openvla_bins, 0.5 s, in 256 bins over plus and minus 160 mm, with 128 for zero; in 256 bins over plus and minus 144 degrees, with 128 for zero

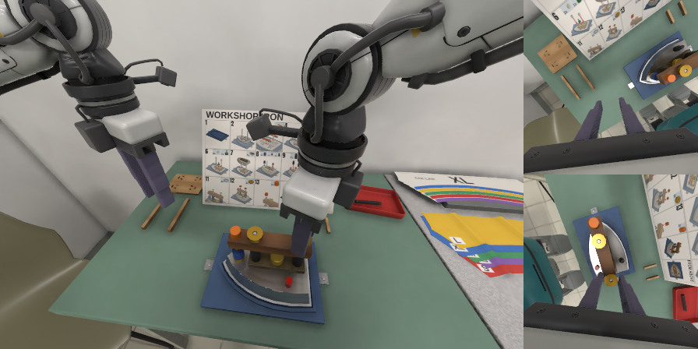R 74 114 311, 0 78 63, 53 -53 66, 36. L -203 39 343, -1 78 63, 85 33 -40, 40. Base. Camera 444, 0 -78 -63

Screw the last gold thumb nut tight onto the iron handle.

128 128 128 128 87 94 71 128 128 128 128 128 128 79 128 128 128
